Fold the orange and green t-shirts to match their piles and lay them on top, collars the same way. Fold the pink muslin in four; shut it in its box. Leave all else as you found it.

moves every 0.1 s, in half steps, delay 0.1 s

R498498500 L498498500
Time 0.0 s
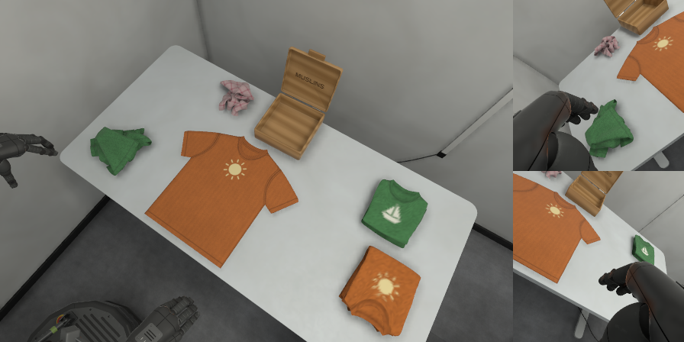C566 R453692243500600500563500578096t515488623i521606624m504606625r487607622l472604602e442689160 L362679333500600500437500422096t515512623i521394624m504394625r487393622l472396602e275666322

hold
R493500503502498502500
R486502509503498507500
R478504515506496512500
R471506520509494516500e500500500
R464510525510492521500e500498498
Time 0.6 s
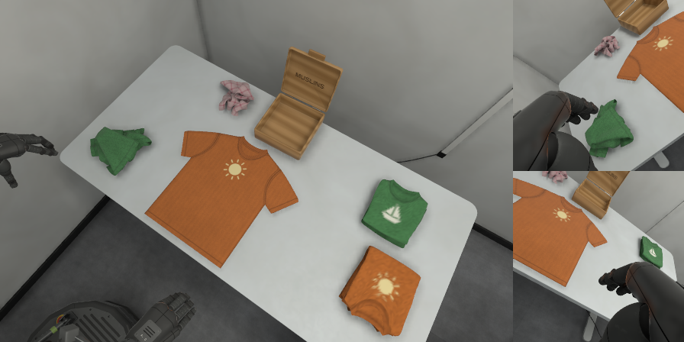C566 R449694246492600503560502580096t515488623i521606624m504606625r487607622l472604602e442689160 L362679333500600500437500422096t515512623i521394624m504394625r487393622l472396602e275666322

R456510529511492525500e500502502
R445510535513492532500e499506504
R436506537516492538500e499506504
R430504535514494544500e500508502
R426498538515494551500e501508506
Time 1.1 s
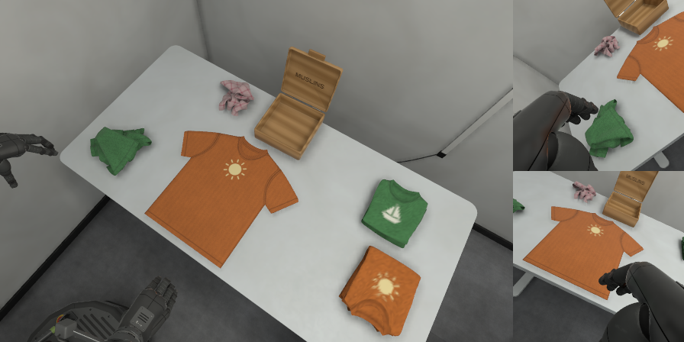C566 R434696255462592513553510584096t515488623i521606624m504606625r487607622l472604602e442690161 L362679333500600500437500422096t515512623i521394624m504394625r487393622l472396602e275666322

R421490539516496557500e500508502
R420482537516498565500e499510504
R420470535514502573500e499510504
R426462535511506578500e499512506
R439452535508508584500e499512506
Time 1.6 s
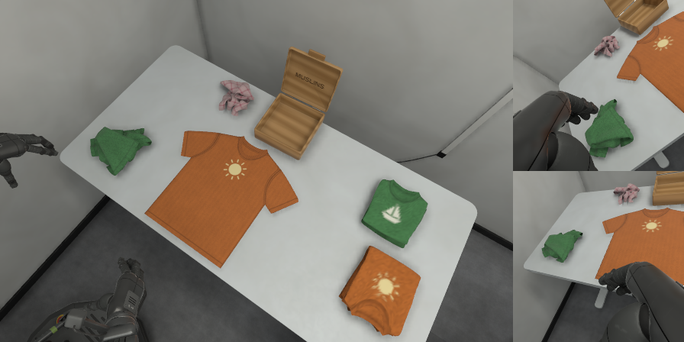C566 R412689266418552523541528587096t515488623i521606624m504606625r487607622l472604602e442693162 L362679333500600500437500422096t515512623i521394624m504394625r487393622l472396602e275666322

R453444534504512589500e499512506
R470438534499514594500e499512506
R490434537494518597500e499510504
R512436538489520602500e499508504
R532442538484522605500e499508504
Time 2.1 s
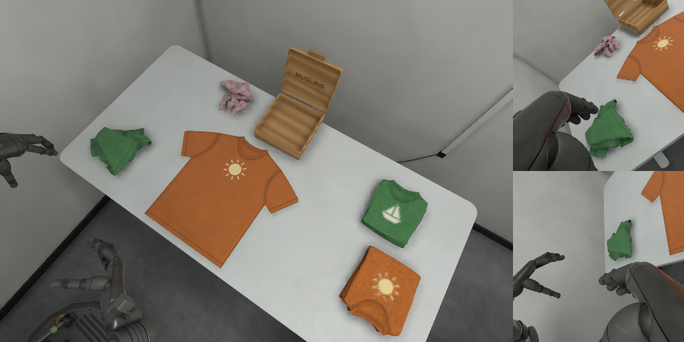C566 R406671276410474536517556581096t515488623i521606624m504606625r487607622l472604602e442695163 L361679333500600500437500422096t515512623i521394624m504394625r487393622l472396602e275666322

R552450541481522609500e499506504
R570464543477524612500e499504504
R582480543472524615500e501502506
R588496545467522616500e501498513
R590514547467520620500e502496519
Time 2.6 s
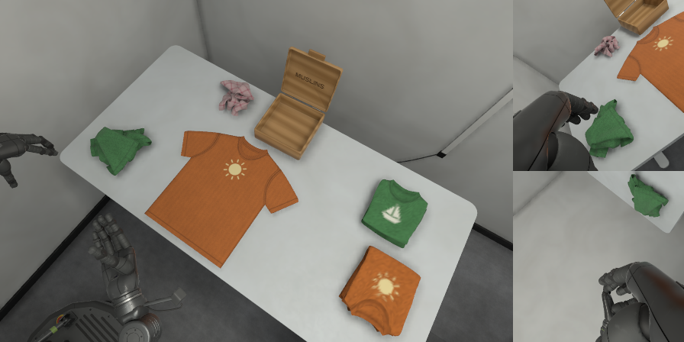C566 R428662289479425562467565568096t515488623i521606624m504606625r487607622l472604602e442696165 L362679333500600500437500422096t515512623i521394624m504394625r487393622l472396602e276666322

R585532550465520627500
R570552553461520633500
R547566556459520636500
R521574554460520632500
R495574548462522623500e498486563
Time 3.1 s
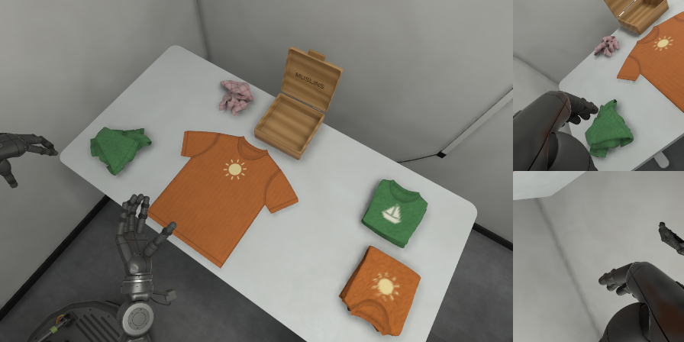C566 R447678304560478577425517563096t515488623i521606624m504606625r487607622l472604602e442694175 L362679333500600500437500422096t515512623i521394624m504394625r487393622l472396602e275666322

R478572544462524614500e495484569
R468562534463526600500e492482570
R461558526461528590500
R465548519460528577500
R470540514461526565500e482492568
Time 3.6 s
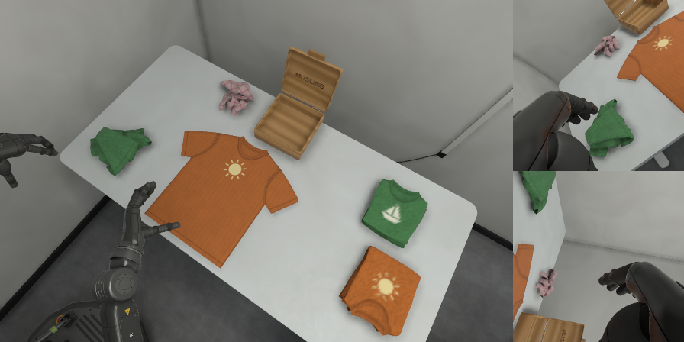C566 R440699312559560554445481582096t515488623i521606624m504606625r487607622l472604602e440690192 L361679333500600500437500422096t515512623i521394624m504394625r487393622l472396602e275666322

R476534507461522555500e479500563
R481534502461518546500e476506560
R484528496464510541500e475508554
R483526494467504536500e475510548
R483524492472498533500e476512542
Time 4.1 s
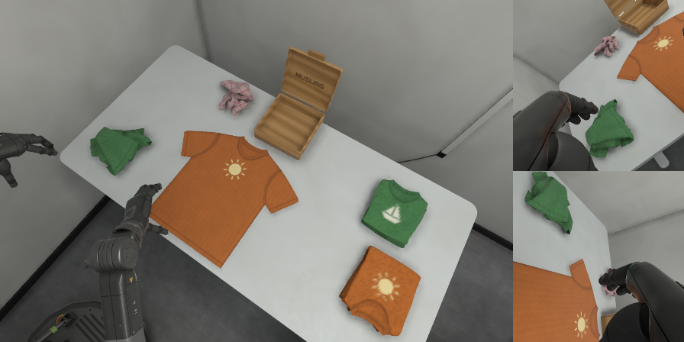C566 R434709311532592521463491593096t515488623i521606624m504606625r487607622l472604602e434692207 L361679333500600500437500422096t515512623i521394624m504394625r487393622l472396602e275666322

R481522492475494529500e477514538
R480518489480492526500e482510533 L498498498
R479516491483490523500e481508529
R479510491485492519500e484506525
R481508492488492518500e485506519
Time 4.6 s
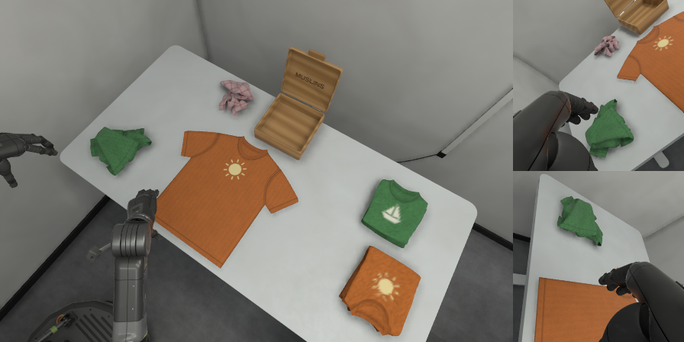C566 R428714309509600505458499591096t515488623i521606624m504606625r487607622l472604602e429694214 L361679333500600500437500422096t515512623i521394624m504394625r487393622l472396602e275666322

R483506492491492514500e488506516
R489502493495494511500
R493502494497498505500
hold
R498498498500500500500
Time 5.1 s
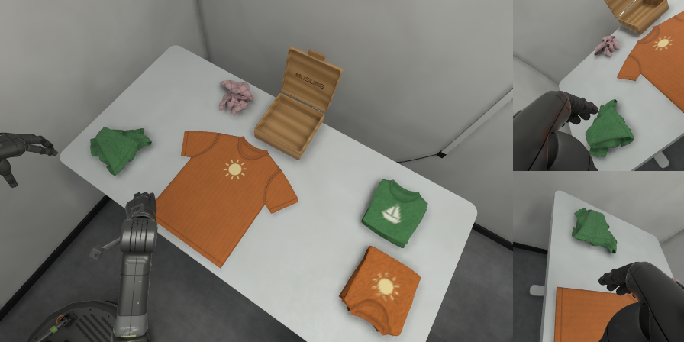C566 R425716308500600500454500589096t515488623i521606624m504606625r487607622l472604602e428695216 L361679333500600500437500422096t515512623i521394624m504394625r487393622l472396602e275666322

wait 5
R499496496
hold
R499496496
hold
hold
hold
B502498501
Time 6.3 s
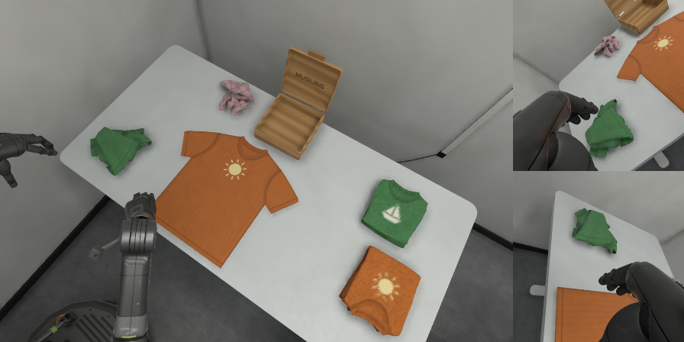C566 R425715307500600500454500589096t515488623i521606624m504606625r487607622l472604602e428695216 L361679333500600500437500422096t515512623i521394624m504394625r487393622l472396602e275666322

B508495504
B515490508
B522485513
R506502499500500502500 B529480516
B536476519
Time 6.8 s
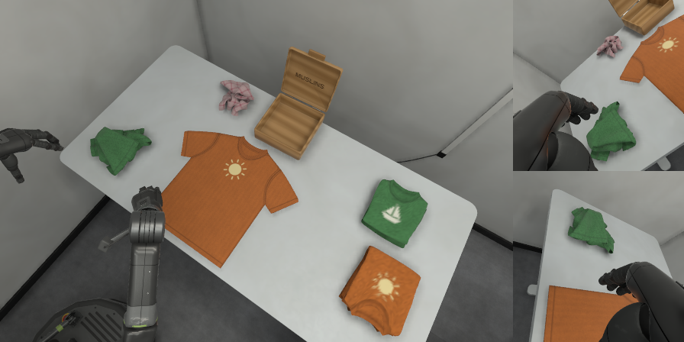C566 R431715315500600500451500587096t515488623i521606624m504606625r487607622l472604602e438695224 L367679338500600500440500420096t515512623i521394624m504394625r487393622l472396602e282666324

B541473522
R500498498 B545470525
B549467528
B554464530
B557463531
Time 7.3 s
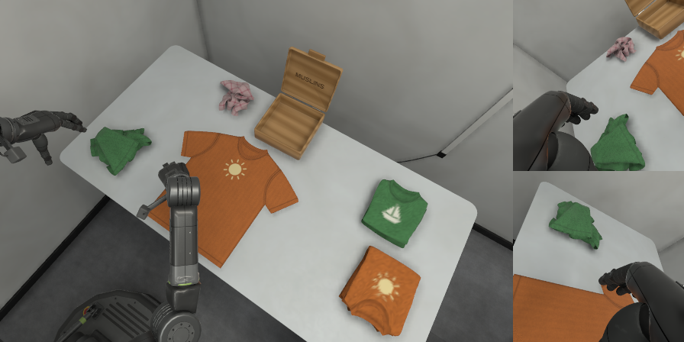C566 R448715336500600500443500582096t515488623i521606624m504606625r487607622l472604602e463695246 L381679353500600500448500415096t515512623i521394624m504394625r487393622l472396602e298666330

B559462532
B559461532
B558462532
B558462532
B556463531
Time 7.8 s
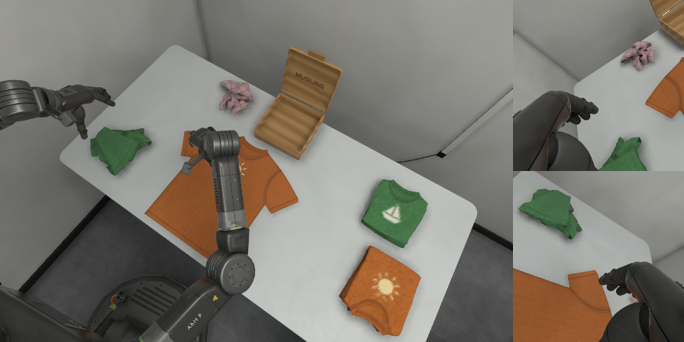C566 R466715364500600500433500574096t515488623i521606624m504606625r487607622l472604602e492695277 L398679373500600500459500409096t515512623i521394624m504394625r487393622l472396602e317666341

B553465529
B548468526
B544471524
B539474522
B534477519
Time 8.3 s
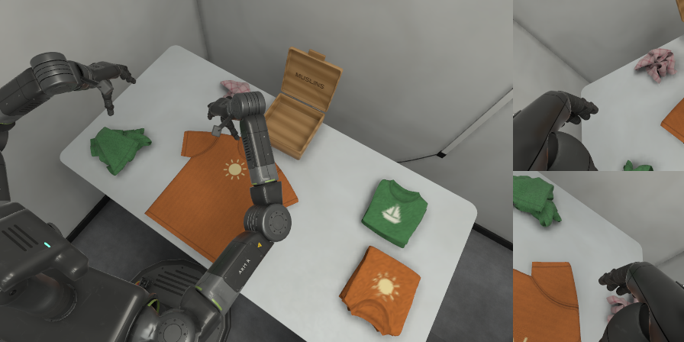C566 R478715389500600500426500568096t515488623i521606624m504606625r487607622l472604602e512695305 L409679391500600500468500405096t515512623i521394624m504394625r487393622l472396602e332666351

B527482515
B520486511
B512491507
B505496503
hold
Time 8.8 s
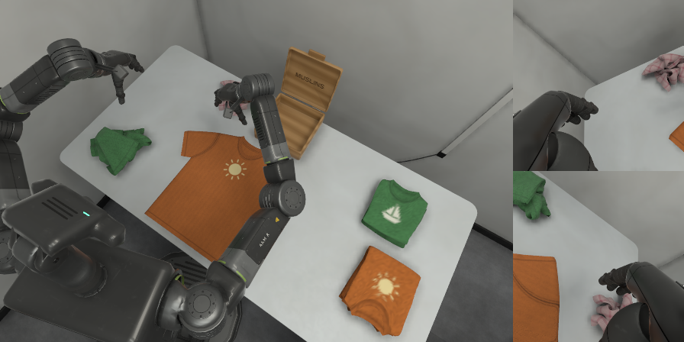C566 R482716399500600500424500565096t515488623i521606624m504606625r487607622l472604602e519695315 L413679398500600500471500404096t515512623i521394624m504394625r487393622l472396602e338666355

hold
hold
hold
hold
hold
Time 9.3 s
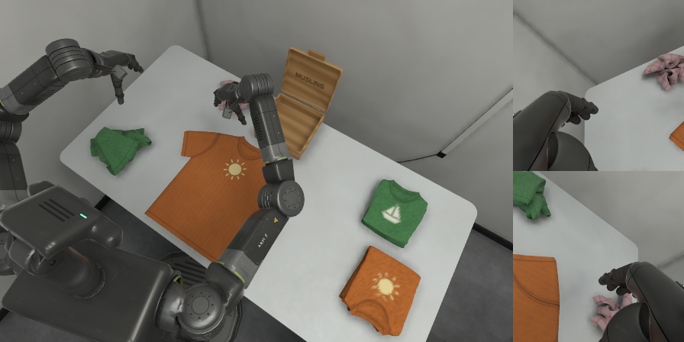C566 R482716399500600500424500565096t515488623i521606624m504606625r487607622l472604602e519695315 L413679398500600500471500404096t515512623i521394624m504394625r487393622l472396602e338666355

hold
hold
hold
hold
R498506498t500502500i500499500r500499500l500499501 L501514478500514500500t500498500i500501500r500502500l500501501
R497514497t500506502i500497501m500498500r500497500l500498501 L504532456500530500500t500494502i500503501m500502500r500503500l500502501
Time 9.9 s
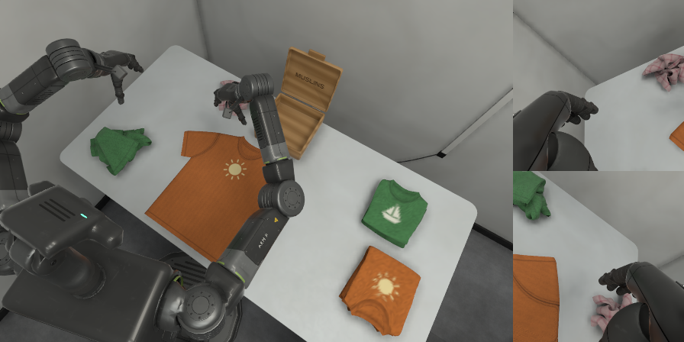C566 R482715399500600500424500565096t515488623i521606624m504606625r487607622l472604602e519695315 L413679398500600500471500404096t515512623i521394624m504394625r487393622l472396602e337667355

R494520499500498500500t500503501m500497500 L504540446500538500500t500496501i500503501m500504500
R496518499t500502501i500497501r500498500 L504540448500538500500i500503501m500503500r500502500
R496518499m500497500r500498500l500499501 L504540448500538500500m500503500r500502500l500501501
R498518500t500502500i500497500r500498500l500501500 L504540448500538500500t500499500i500502500m500503500r500503500l500499500
R496518499500498500500t500503501i500499500m500499500r500497500l500498501 L504540448498536500500t500496501i500502500m500501500l500502501
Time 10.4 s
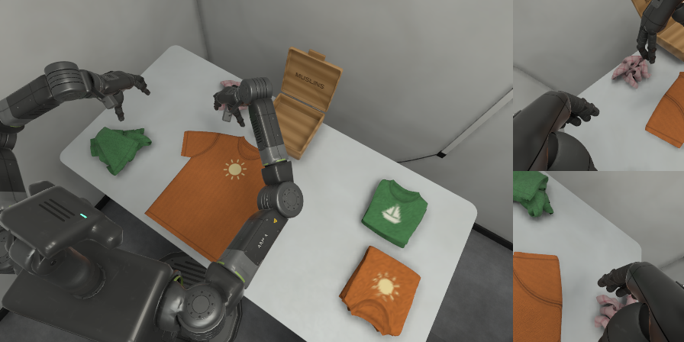C566 R481721399500600500423500564095t515492624i521601626m504603625r488603622l472602603e518698315 L414690385500600501441500419094t515507624i521399626m504398625r488397622l472398603e328675352

R497520497t500508502i500496501m500498500r500497500l500497502 L504540446498536500500t500491502i500504501m500502500r500503500l500503502
R497518497t500501500i500499500m500499500 L504540448500536500500t500499500i500501500m500501500
R498518498t500506501i500497501m500498500r500497500l500499501 L504540448500538500500t500495501i500502501m500502501r500503500l500501501
R496518499502498500500t500496499i500500499m500498500 L504540448500538500500t500503499i500500499m500502500e477520484
R496518499t500500499i500497499m500495500r500497500l500498501 L505538450500536500500t500499500i500501500r500503500l500502501
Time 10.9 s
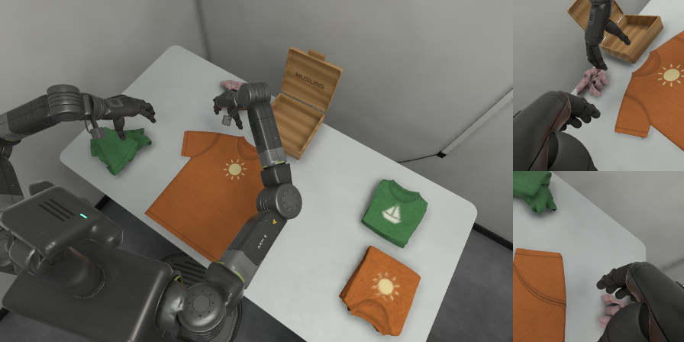C566 R480726399500600500423500563086t515498626i521598626m504601625r488599622l472599605e518701315 L415701371500600501417500444086t515502625i521402626m504400626r488401622l472401605e321682348

R496518499t500500499i500498499m500495500 L506538448498536500500t500489501i500505501m500504500
R498518500i500497500m500495500r500497500l500498501 L504540448498538500500t500499499i500502500r500503500l500502501
R496518499500498500500t500502500i500499500m500499500 L504540448500538500500t500500499i500502499m500504500
R497518497t500506501i500495501m500498500r500497500l500497501 L504540448500536500500t500503499m500504500r500503500l500502501
R497518497t500501500i500498500m500498500 L504540448500536500500t500500499i500502499
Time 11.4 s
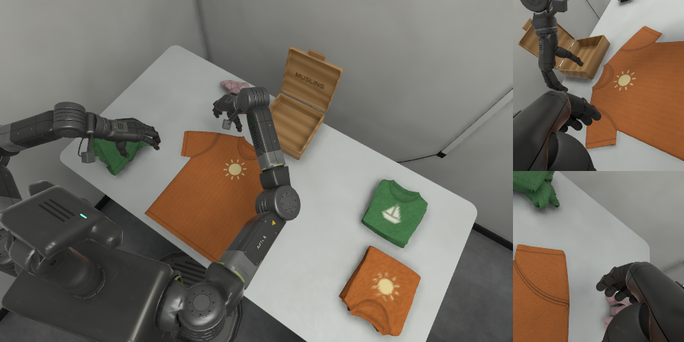C566 R478731399500600500422500562081t515499625i521594625m504595625r488595622l472595607e517704314 L416712358500600501403500474079t515499625i521406626m504405626r488405621l472405607e318687345

R498520500t500501500m500499500r500497500l500498501 L504540448500536500500t500493501i500502501r500503500l500502501
R496518499500498500500t500511500i500495500m500496500 L506540448498536500500t500484500i500508501m500504500
R496518499t500501499i500497500m500496500r500497500l500498501 L505540450498536500500t500498500i500504500r500503500l500503501
R496518499t500501499m500496500 L504540448500538500500t500498500m500501500
R497518497500498500500t500500499i500498500r500496500l500497501 L504538448500538500500t500505499i500497499m500502499r500502500
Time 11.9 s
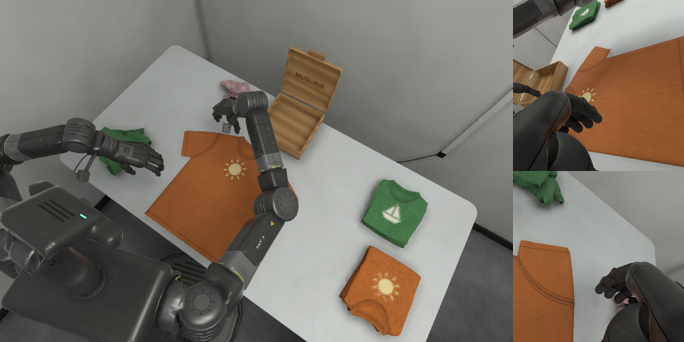C566 R478737400500600500421500561069t515506625i521589626m504590625r488591622l472592608e516706314 L416723345500600500400500507064t515490625i521412626m504410626r488409621l472408608e318693344

R497518497t500511500i500494500m500496500 L504540446500538500500i500499500m500500499r500503500l500501501
R498518500t500503500i500497500r500497500l500497501 L506540448500536500500t500497500i500503500m500502500r500504500l500503501e511518505
R498518500t500505500i500498500 L506540448500536500500t500499500i500503500m500502500r500502500
R496518499t500498500m500498500r500498500l500498500 L504540448500536500500t500496500i500501500m500501500r500503500l500503500
R497518497500498500500t500502500i500499500m500499500r500498500 L504540448500536500500t500490499i500504500m500503500l500500499
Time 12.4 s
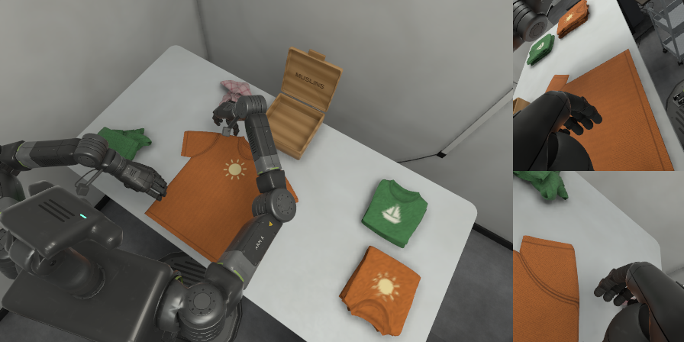C566 R477742400500600500420500561060t515510624i521585626m504586625r488587622l472588609e515709314 L417734332500600500408500540063t515491625i521413625m504412625r488413621l473414610e321699345

R497520497t499500500m500498500r500497500 L505540452500534500500t500499500m500504500r500503500l500499499
R498524500t500504500m500499500l500499500 L508544465500522500500t500497500m500502500
R500528500t499500500i500499500m500498500l500498500 L511546480t500504500i500502500m500503500r500502500l499498499
R500532498t500503500m500499500r500499500 L513550487l499498498
R500534498t500507500i500496500m500498500r500498500l500498500 L512548491500500500500t500501500i500502500r500502500l499495498
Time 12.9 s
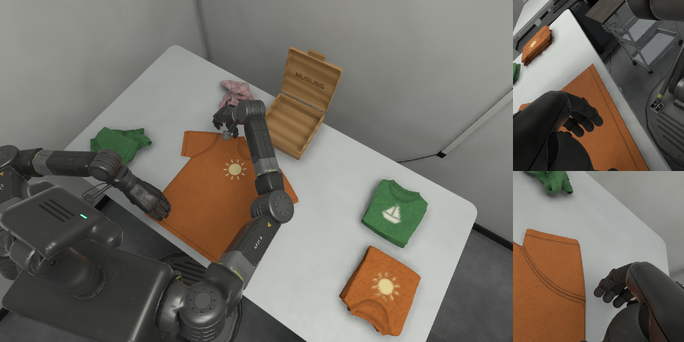C566 R476749400500600500420500560057t515512624i521584626m504584625r488584622l472585609e513712313 L419746323500600500418500557056t515487624i521417625m504416625r488416621l473418611e325707345

R500534498t500501500i500500499m500499500 L512550491m500502500l499498499
R500530498t500498500i500499500m500498500 L512546491m500501500l500500499
R500518498 L508528492l500502500
R500504498
hold
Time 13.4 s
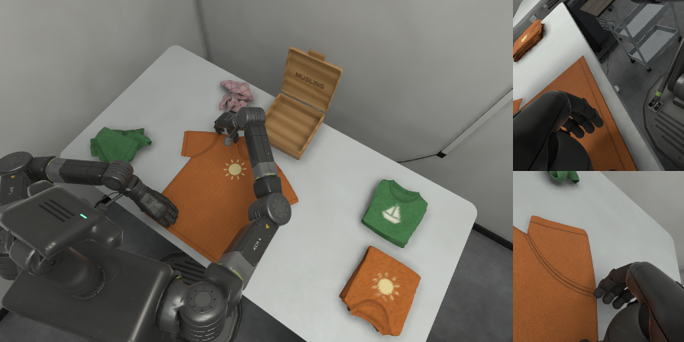C566 R476757400500600500420500560054t515513624i521582626m504582625r488582622l472584609e512715313 L422757321500600500418500557055t515488624i521418625m504418625r488418621l473416609e327712344

L500498498
hold
R500498498
hold
L500496498
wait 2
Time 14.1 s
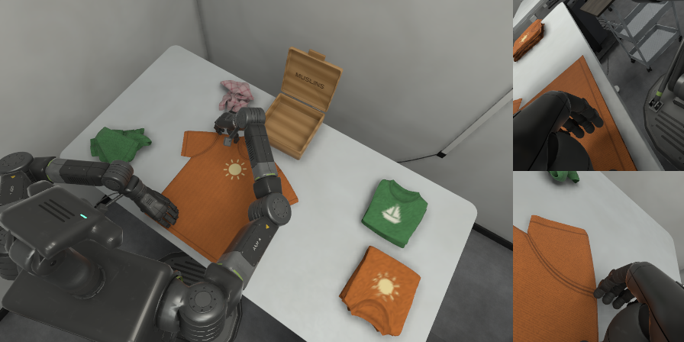C566 R476757400500600500420500560054t515512624i521582626m504582625r488582622l472584609e512715313 L422756321500600500418500557055t515488624i521418625m504418625r488418621l473416609e327712344

hold
R500502498 L502504498
R500508498 L502508500
R500510498 L502512500
R501510496 L502512500
R501510496502500498500 L502512500
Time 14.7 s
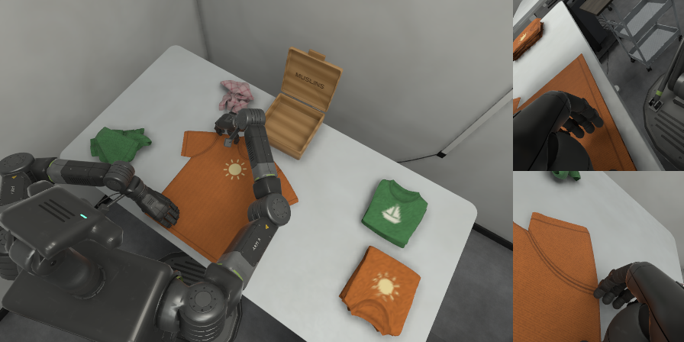C566 R476759400500600500420500560054t515512624i521582626m504582625r488582622l472584609e512716312 L422759321500600500418500557055t515488624i521418625m504418625r488418621l473416609e327713344

R500510498 L502510500
L502506500
hold
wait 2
R500500498
R500502498 L500500498
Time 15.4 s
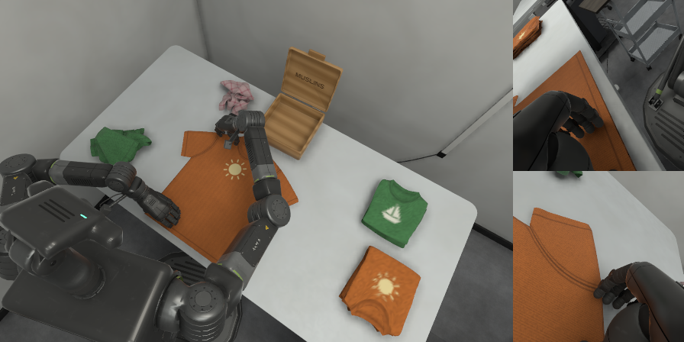C566 R476761400501600501420500560054t515512624i521582626m504582625r488582622l472584609e512716312 L423761322500600500418500557055t515488624i521418625m504418625r488418621l473416609e328714343

R500504498 L500502498
R500504498 L500504498
R500504498 L500504498
R500504498 L500504498
R500506498 L500504498
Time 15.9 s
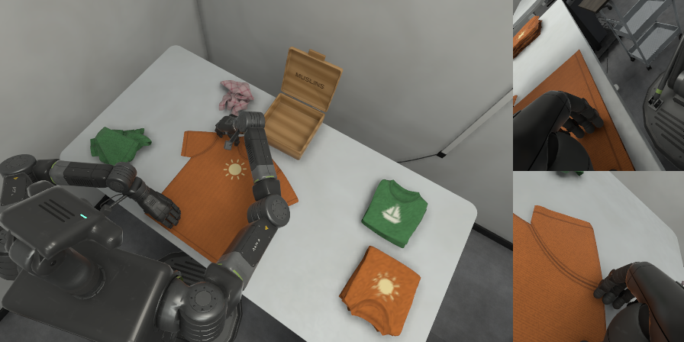C566 R476762400500600501420500560054t515512624i521582626m504582625r488582622l472584609e511717312 L423762322500600500418500557055t515488624i521418625m504418625r488418621l473416609e328714343

L500506498
R501508496
L500504500500500502500i500499500
R500506498
Ri501501500
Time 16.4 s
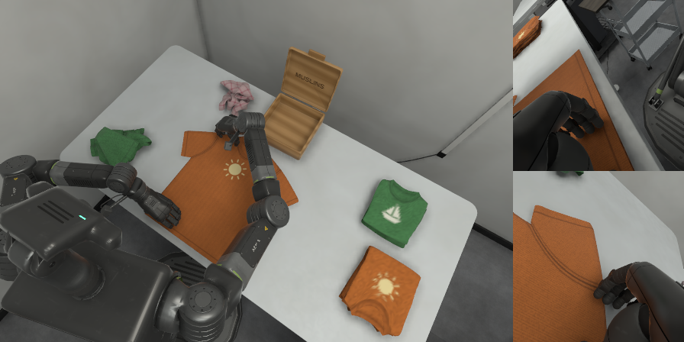C566 R476762400500600501420499560055t515512624i521581626m504582625r488582622l472584609e511717312 L423762322500600500418500557055t515488624i521419625m504419625r488418621l473416609e328714343

Lt499500500m499499501
R501506496
hold
Li501498500
hold
Rt500503500i500498500m500498500r500498500l500498500 Lt500497500i500501500m500501500r500502500l500502500
Rt501506500i500497500r500494500l500494500 Lt500494500i500503500r500506500l500506500
Rt501512499i500494500m500497500 Lt501488499i500506500m500503500
Rt501517498i500491499m500496499r500495500l500496500 L498502500t501483498i500509499m500505499r500505500l500504500
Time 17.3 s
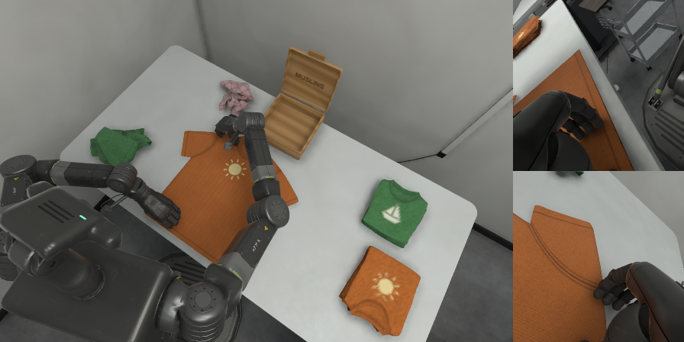C566 R476762400500600501420500560049t515515624i521580625m504580625r488578622l472579609e511717312 L423762322500600500418500557049t515484624i521420625m504420625r488422622l472421609e328714343

Rt501517497i500490499m500494499r500496500l500497500 Lt501483497i500510499m500506499r500504500l500503500
Ri500491499m500494499r500495500l500495500 L498504500t501488498i500509499m500506500r500505500l500505500
Rt500504500m500495500r500494500l500494500 Lt500496500i500505500m500505501r500506500l500506500
Rt499498501i500497500r500494500l500494500 Lt500502501r500506500l500506500
Rt499496502 Lt499504501m500502500l500504500
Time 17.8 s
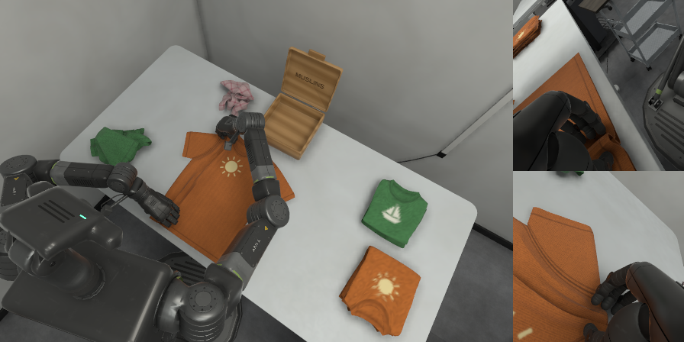C566 R476762400500600501420499560025t516531622i521570624m504572624r488570622l472572609e511717312 L423762322500600500418500557025t516469622i521431624m504428625r488430622l472428609e328715343

R503506497t499495501i500501500r499500500l500499500 L498504500t499505501i500499500m500500501r500501500l500501500
Rt500492502i500503501m500502501r499504500l500504500 Lt499508502i500497501m500498501r500496500l500496500
Rt500490501i500505501m500503501r500506500l501506500 Lt500509502i500495501m500497501r500494500l500494500
Rt500490501r500505500 Lt500509501r500494500
Rt500491501i500505501 Lt500508501i500495501m500497501
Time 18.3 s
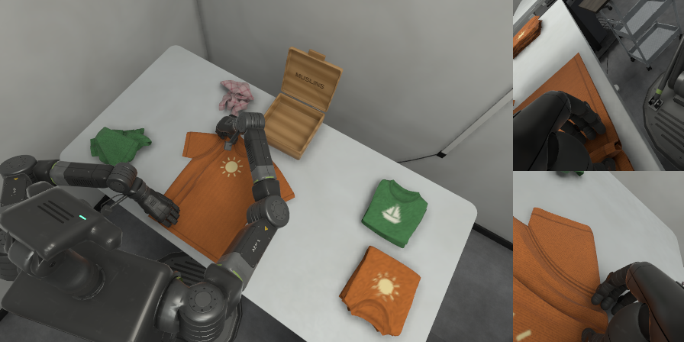C566 R476762400500600501420500560035t515523624i521572625m504574625r487574622l473576609e511717312 L423762322500600500418500557034t515477624i521428625m504427625r488426622l472424609e328714343

Rt500493501l500501500 Lt500507500m500497500
Ri500504501 Li500496500
Rt500500501i500500501m500498500r500498500l500498500 Lt500501500i500499500m500499500r500503500l500502500
Rt500505500i500498500r500494500l500494500 L500504498t501493500i500502500m500502501r500507500l500506500
R501506496t500511498i500495499m500497499r500494500 Lt501486498i500506499m500504500
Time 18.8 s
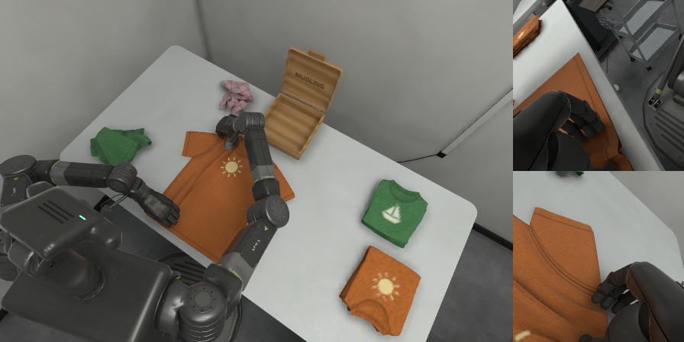C566 R476762400500600501420500560038t515520625i521573626m504573625r487573622l473574609e511717312 L423762322500600500418500557040t515481624i521427625m504426625r488428622l472426609e328714343

Rt501515497i500493498m500496499r500494500l500495500 Lt502479496i500510498m500505499
Rt501513497i500493499l500497500 Lt502478494i500511497m500506498r500502500l500502500
Rt501512497i500493499m500496499 Lt501486496m500505499r500502500l500503500
Rt500507499r500498500l500497500 Lt500496499i500504500m500503500r500504500l500504500
R503504497t500502500m500498500r500497500l500497500 L498502498t499504502i500501501m500501501r500504500l500504500
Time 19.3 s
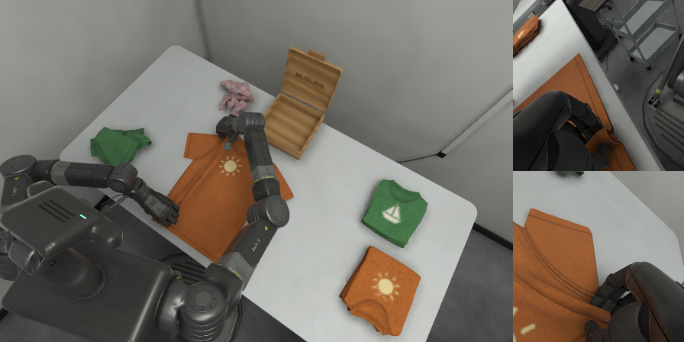C566 R476762400500600501420500560013t516538621i521564624m504568624r487567622l473568609e511717312 L423762322500600500418500557006t517457619i521438623m504434623r488434622l472432609e328715343

R502504498t499497502i500500501r500496500l500496500 Lt499507503i500499501r500504500l500503500
R502506498t499495502 L498504500t499508503i500498501l500503500
Rt499494502i500501501m500499501r500498500l500498500 Lt500506502r500502500
Rr500498500l500498500 Lt500505502i500497502r500502500
Rr500498500 Lt500504501m500499501
Rt500496501i500502501r501500500l500500499 Lt500505501r500499500l500499500
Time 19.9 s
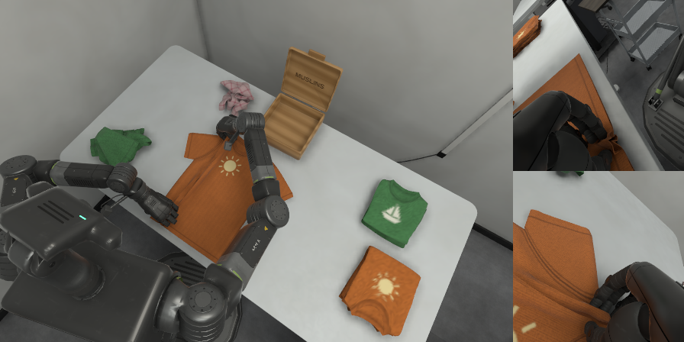C566 R476762400500600501420499560015t515534623i521563624m504566625r487561622l472563609e511717312 L423762322500600500418500557015t515466623i520438624m504434624r488438622l472436609e328715343

Rt500496501m500499500r500503500l500503500 Lt500505501m500500501r500497500l501497500
Rt500499500m499500500r500499500l500499500 Lt500501501i500498501m500498501r500501500l501501500
Rt500504499i500499500m500499500r500499500l500499500 Lt500495499i501500500m500499500
Rt500505499r500498500 L500504498t501492498i500502499m500500501l500502500
Rt500507499i500498500m500499500 Lt501490497i500503499m500501500l500501500
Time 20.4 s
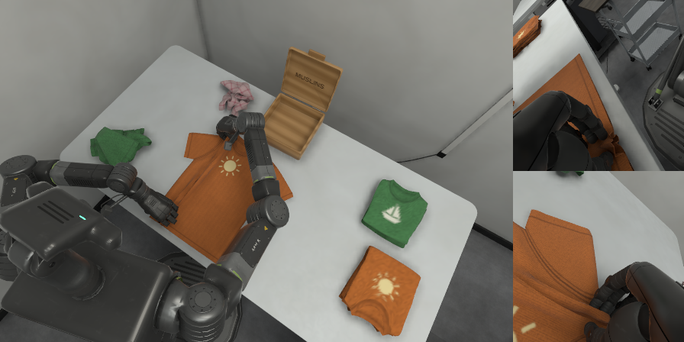C566 R476762400500600501420499560013t516535623i521562624m504565625r488561622l472563609e511717312 L423762322500600500418500557013t515465623i521439624m504435624r488439622l473437609e328715343

R503506497t501512496i500494498m500497499 Lt501486495i500506498m500503499
Rt502518493i499491497m500495498r500499500l500499500 L498502500t502482493i500509497m500504499
Rt502520491i499488496m500493498r500498500l500498500 L498502500t502481492i500511497m500505499l500501500
Rt502519491 L498504500t502483492i499512496m500504499r500501500
Ri500488496m500494498 Lt503483492i499513496m500504499r500502500l500502500
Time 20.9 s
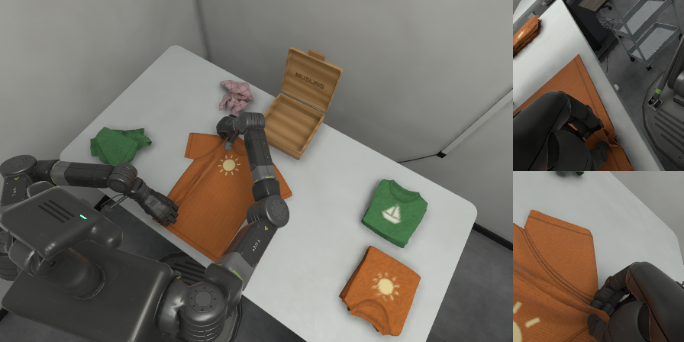C566 R476762400500600501420499560003t516543621i520559624m504561624r488559622l472561609e511717312 L423762322500600500418500557000t516454620i521441624m504440623r488440622l473438609e328715343

Rt503520490i500487496m500494498r500498500l500499500 Li499514495m500504499r500503500l500502500
Rt503521490l500499500 Lt503482491m500504499l500502500
R501508496m500493498l500498500 Li499515495m500504499r500502500l500502500
R501508496i499486495r500499500 Lm500504499
Rt503522489r500498500l500498500 L498504498t503481491r500501500
Rm501493497 Li499516494m501505498r500502500l500501500
L500504500t503480490l500501500
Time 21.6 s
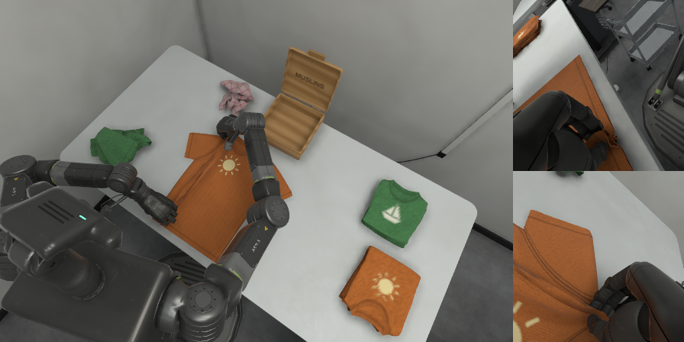C566 R476762400500600501420499560002t516543621i521559624m503560624r488557622l472559609e511717312 L423762322500600500418500557000t515455620i520441625m504441623r488443622l473441609e328715343

Ri500485495 Ll500502500
Rt503523489 Li500517494
hold
R501508496
Rm500492497r500499500l500499500 Lt503479490r500501500
Rt502524488 Lm500505498
R501508496i498485494
R501502496 L498500498t503479489i499518493m500506498l500501500
R501494496498500500500 L498492498r500501500
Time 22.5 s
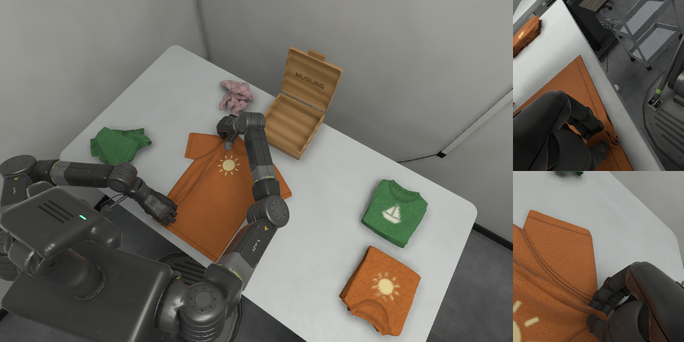C566 R476762400500600501420499560002t516543622i521559625m504560625r488556622l472557609e511717312 L423762322500600500418500557000t516454621i521441625m504442624r488445622l472443609e328714343

R501486496498500500500i499484494 L498484500
R501478496498500500500m501492497r500499500 L498478500t503478489
R501464496 L500466498
R503448497 L503450497m500506498
R503436497m500492497l500499500 L503436497r500501500l500501500
